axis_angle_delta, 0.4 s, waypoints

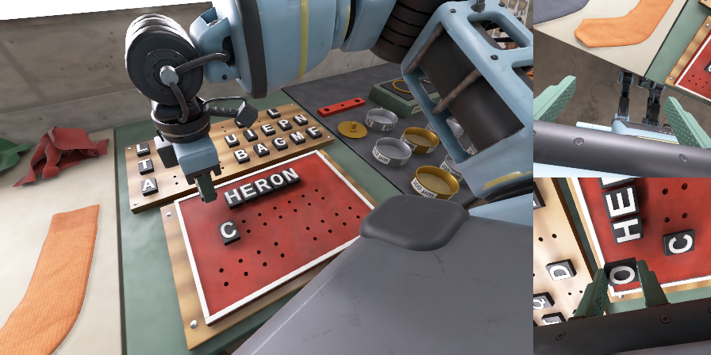R 475 -112 877, 1 0 -100, -98 19 -1, 37. L 378 210 1134, 0 0 -100, 0 -100 0, 110. Base. Head -38 48. Camera 216 -49 1170, 53 -41 -74, -61 -79 0

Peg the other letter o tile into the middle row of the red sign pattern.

right position: -7.2 -2.0 -0.7; rotation: -0.15 0.99 -0.08 0.4; gripper: 2.7
left position: 0.0 0.0 0.0
base: 0.0 0.0 0.0
